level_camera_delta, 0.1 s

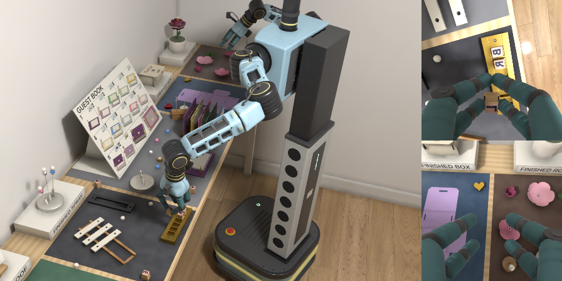R 112 946 2044, -56 82 13, 23 1 97, 33, tips 19 -24 131, 19 24 131, -19 24 131, -19 -24 131. L -70 1059 1095, -3 99 11, 85 8 -52, 0, tips 19 7 130, 19 -6 130, -19 -15 131, -19 15 131. Base. Camera 1147, 3 59 81, 100 -4 0

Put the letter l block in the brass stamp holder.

R500500500500500500499t500500500i500500500m500500500r500500500 L500514463500477500500t500499499i500503499m500505498r500495498 B500500500
